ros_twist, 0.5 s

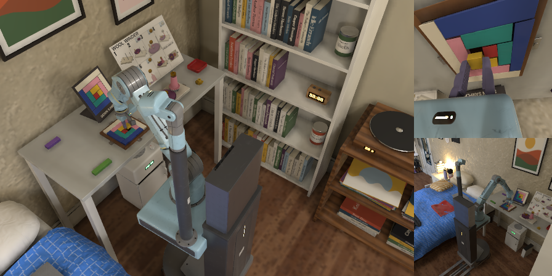R 531 -137 53, -1 0 -100, 7 100 0, 24. Base. Camera -537 758 1393, 37 -57 -73, -84 -54 -1

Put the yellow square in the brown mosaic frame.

twist: {linear: {x: -0.006, y: -0.001, z: -0.017}, angular: {x: 0.01, y: -0.01, z: 0.00}}
gripper: {position: 0.000}
cmd_vel: {linear: {x: 0.000, y: 0.000}, angular: {z: 0.000}}
